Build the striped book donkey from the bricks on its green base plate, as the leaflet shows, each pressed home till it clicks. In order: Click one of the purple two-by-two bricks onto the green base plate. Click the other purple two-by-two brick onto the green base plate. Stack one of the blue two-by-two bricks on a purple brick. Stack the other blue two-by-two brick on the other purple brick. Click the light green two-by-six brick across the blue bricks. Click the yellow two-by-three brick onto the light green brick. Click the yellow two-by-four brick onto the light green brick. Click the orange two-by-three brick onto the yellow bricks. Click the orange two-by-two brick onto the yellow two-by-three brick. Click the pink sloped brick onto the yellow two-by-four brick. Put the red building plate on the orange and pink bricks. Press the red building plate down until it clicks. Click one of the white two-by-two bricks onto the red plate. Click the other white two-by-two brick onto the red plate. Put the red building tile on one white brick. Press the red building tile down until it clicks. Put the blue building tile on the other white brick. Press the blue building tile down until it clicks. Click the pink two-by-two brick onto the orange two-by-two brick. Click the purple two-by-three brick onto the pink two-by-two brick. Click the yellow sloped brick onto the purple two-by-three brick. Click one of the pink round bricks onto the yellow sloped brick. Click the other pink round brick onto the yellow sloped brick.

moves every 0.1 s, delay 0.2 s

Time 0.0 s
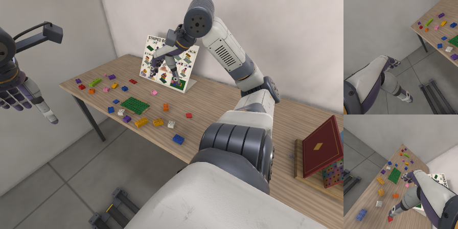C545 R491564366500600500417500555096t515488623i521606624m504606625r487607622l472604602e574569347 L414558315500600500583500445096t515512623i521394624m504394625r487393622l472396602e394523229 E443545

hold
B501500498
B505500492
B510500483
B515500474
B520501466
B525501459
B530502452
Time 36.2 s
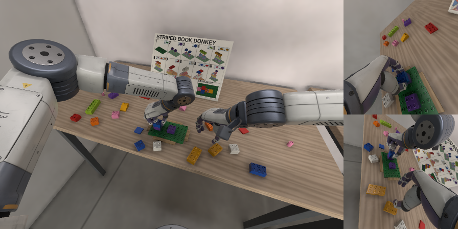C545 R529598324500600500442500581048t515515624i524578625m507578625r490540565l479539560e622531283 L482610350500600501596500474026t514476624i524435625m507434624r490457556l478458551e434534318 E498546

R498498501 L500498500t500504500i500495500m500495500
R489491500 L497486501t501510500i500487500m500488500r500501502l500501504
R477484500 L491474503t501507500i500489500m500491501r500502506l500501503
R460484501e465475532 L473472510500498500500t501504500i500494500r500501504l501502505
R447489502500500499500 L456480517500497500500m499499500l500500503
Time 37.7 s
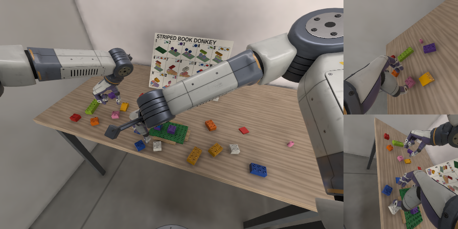C545 R465604325501600499442501581048t515515624i524578625m507578625r490540566l479539560e558524318 L419600374500600500599500485048t515485624i523422625m506422625r490459565l478461560e399529305 E498546

R500517500 L447514521501497501500
L453516518500497501500
L465519513500497500500
L477519509
L490513505
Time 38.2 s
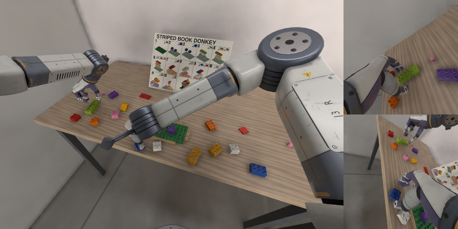C545 R464610325500600500442500581048t515515624i524578625m507578625r490540566l479539560e554530320 L396607383500600499600500490048t515485624i523422625m506422625r490460566l478461560e395537305 E498546

hold
hold
hold
hold
R502506500t500505500i500495500m500495500
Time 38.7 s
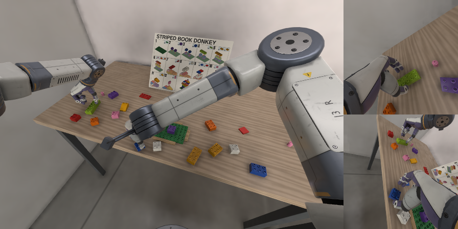C545 R464610325500600500442500581048t515515624i524578625m507578625r490540566l479539560e554530320 L394610384500600500600500490048t515485624i523422625m506422625r490460566l478461560e395539305 E498546

R504511499
R503515499i500495500m500495500
R501514500t500504500i500495500m500495500
R500510500i500495500m500495500
Rt500503500i500495500m500495500
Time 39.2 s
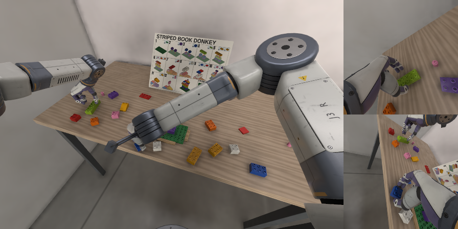C545 R465616325500600500442500581035t515521624i524571625m507571625r490540566l479539560e555533321 L394610384500600500600500490048t515485624i523422625m506422625r490460566l478461560e395539305 E498546

Rt500503500i500495500m500495500
Rt500504500i500495500m500494500
Rt500499500i500497500m500497500
R500497500t501511498i499495499m499495498r500501499l500500499
R502485501500499500500t502524494i498491497m499491496r500500497l501500497
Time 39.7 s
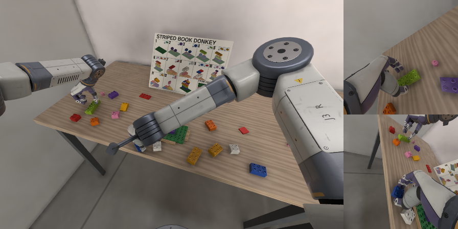C545 R465616325500600500442500581029t515522624i524566626m507566626r490540566l479539560e555534321 L394610384500600500600500490048t515485624i523422625m506422625r490460566l478461560e395539305 E498546

R506471504501496500500t503533489i498486495m499487494e514477494
R519463511500488500500t503531490r500500497l501501497e533470489
R533463519500481500500t503531489i498483494m499484493r500500497l501500497
R542471526500478500500l500500498
R545480527499477500500r500500497l500500498e554486480
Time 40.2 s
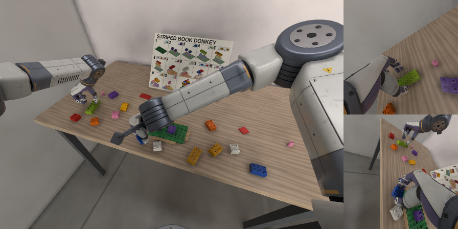C545 R473603329501600500430500572026t515525624i523565625m506565625r491540561l479539555e568524317 L394610384500600500600500490048t515485624i523422625m506422625r490460566l478461560e395539305 E498546

R543490526499477500500e546494482
R540497526500477501500r499501497l500501498e545514487
R535506522500479500500e539537495
R524516514500485500500e525541500
R513522507500492500500t502531489r500501499l500501499
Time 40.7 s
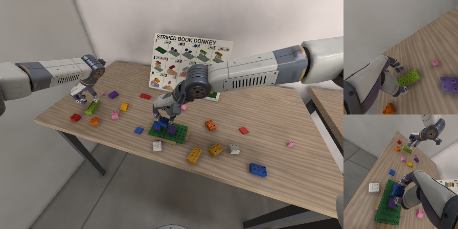C545 R493598342500600500408500539025t515525624i523565625m505565625r490540558l479540552e592528309 L394610384500600500600500490048t515485624i523422625m506422625r490460566l478461560e395539305 E498546

R504519502
R500512501500499499500
R500507500r500502499l500501499
R500505500
R500504500
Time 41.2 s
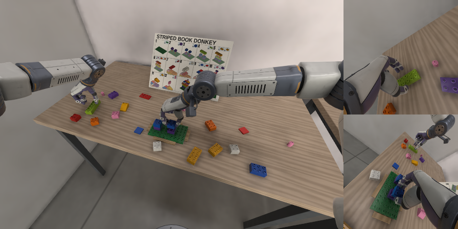C545 R497606344500600500405500532025t515525624i523565625m505565625r490542556l478541551e594536310 L394610384500600500600500490048t515485624i523422625m506422625r490460566l478461560e395539305 E498546

hold
hold
hold
R500503500500499500500
R500506500499498500500
R500506501
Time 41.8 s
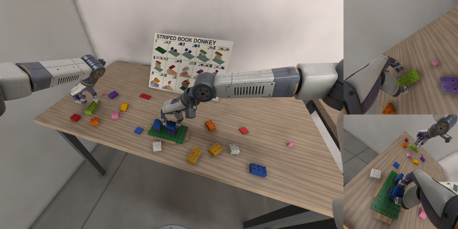C545 R497608344500600500405500532025t515525624i523565625m505565625r490543556l478542551e594537310 L394610384500600500600500490048t515485624i523422625m506422625r490460566l478461560e395539305 E498546

R500505501
R500506500
R500509500
R500511500 L500501500
R501513500
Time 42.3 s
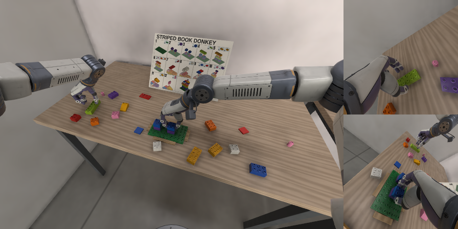C545 R497610345500600499405500531025t515524624i523565625m505565625r490543556l478542551e594539311 L394610384500600500600500490048t515485624i523422625m506422625r490460566l478461560e395539306 E498546

R501511500
R501511500
hold
hold
R501505500t502517496i499492498m500492498 L501506500t500495500i500505500m500504500
R501500500500500500500t500501500i500500501m500500501 L503512499
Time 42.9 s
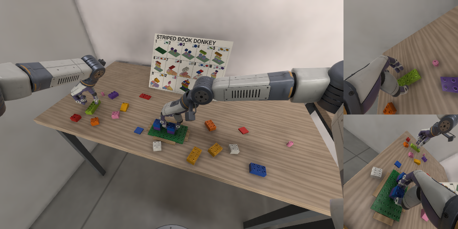C545 R496611345500600500405500531025t514524624i523564625m505564624r490543556l478542551e593540312 L394610384500600500600500490048t515485624i523422625m506422625r490460566l478461560e395539306 E498546

R501500500t500498500i500502500m500502500 L502516499i500505500m500504500
R501498500t500496500i500504500m500504500 L501514500t500496500i500505500m500504500
R502486499t500491499i500511499m500511499r500499502l500499501e502490497 L500509500i500505500m500504500
R505473497500502500500t500491500i500512500m500512500r500497503l501497503 Lt500497500i500505500m500504500e502499501
R520471488501509500500t500496500i501508500m501508500r500498506l500499504 Lt500496500i500505500m500504500
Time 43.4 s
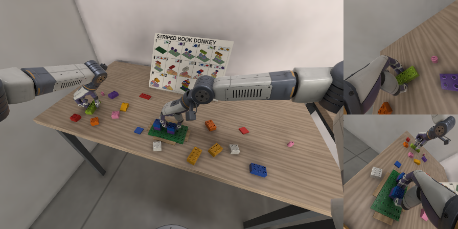C545 R497608344500600500405500531036t514519624i523570625m505570625r490543556l478542551e594538310 L395616383500600500600500490034t515478624i523430625m506429625r490460566l478461560e395542306 E498546

R537477479500517500500r500499504l500499503 Li500505500m500504500
R549486473500520500500t501502500l500501504 Lt500501500i501500500m500504500
R552495471500520500500r500500502l501499504 Li500499500m500504500
R553504470500520500500l501499504 Lt500492499i499504499m500502500
R552510471499520500500r500500502e543514452 L501498500t501479495i499511497m500506497r500500498l501500498
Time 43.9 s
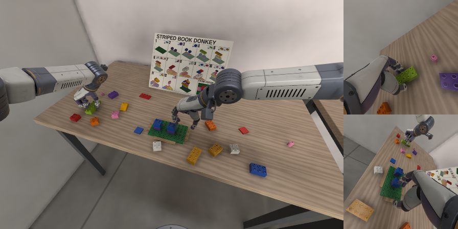C545 R515598334500600501416499555048t515515624i524578625m506578625r490540562l478540557e612531295 L394616384500600500600500490030t515479624i524433626m506434625r490460566l478461560e395541306 E498546

R548516473499518499500r500500502e537517454 L504485499500501500500t502469490i498515495m500511495r500500497
R541520477500516499500r500500502e529520459 L509472497500505500500t503469489i498516495m499513494r500500497l501499497
R529523484500512499500r500500502 L523466491500515500500t504469489i498517495m499514494r500500497
R517523490499508499500 L538468485500525500500r500500497l501500498
R507515496499504499500 L549473481500530500500r500500497l500500498e487476484
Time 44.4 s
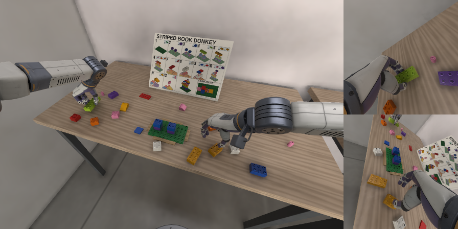C545 R538608321499600501438499578048t515515624i524578625m506578625r490540566l479539560e629540273 L402605381500600500597500476026t515475624i524434626m506434625r490460562l479460556e393536303 E498546

R502506499 L554479480500531500500r500500497l500500498e492479487
L558483478500531500500e496483491
L558486478499529500500r500499497l500499498e499487494
L558488478499528499500e503489498
L558490479499528499500e505491500
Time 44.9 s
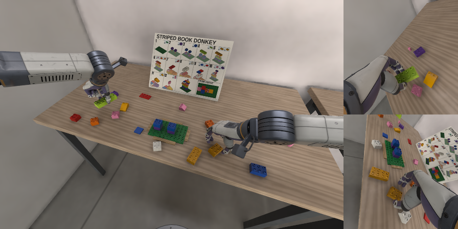C545 R539610320500600500440500580048t515515624i524578625m506578625r490540566l479539560e630542272 L427596371499600500574501433026t515475624i525435626m506434625r490460559l479460553e389526297 E498546

L559492478500529500500i497517494r500499499l500499498e507492502
L560493477500529500500e510493505
L559495477500529499500e513495507
L560497478499530499500r499499499e514495508
L559500478499530499500e516498510
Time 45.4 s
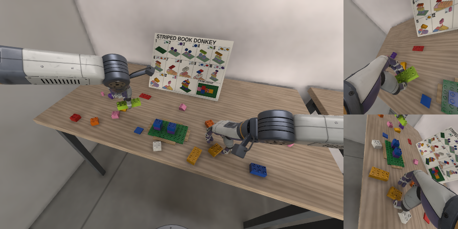C545 R539610320500600500440500580048t515515624i524578625m506578625r490540566l479539560e630542272 L458592359499600500531501405025t515475624i524435626m506434625r490458557l478458551e394521299 E498546

L558502478500531499500e518500511
L553506480500531499500e516503511
L545510483500529500500
L529516489500519500500
L515520494500510499500
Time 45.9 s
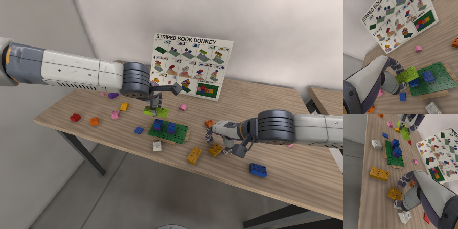C545 R539610320500600500440500580048t515515624i524578625m506578625r490540566l479539560e630542272 L486594348499600500477500403025t515475624i524435626m506434625r490458556l478458551e403521304 E498546

L505518498499504499500
L501513500t505469489r500499500
L500508501
L500506501
L499504500
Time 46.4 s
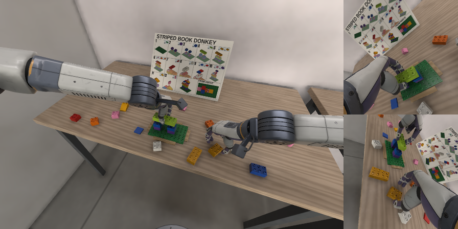C545 R539610320500600500440500580048t515515624i524578625m506578625r490540566l479539560e630542272 L490601347500600500468500405026t515475624i524435626m506434625r490457556l478458551e404526307 E498546

L499503500
hold
hold
hold
L499503501500499498500
L498505501500498496500
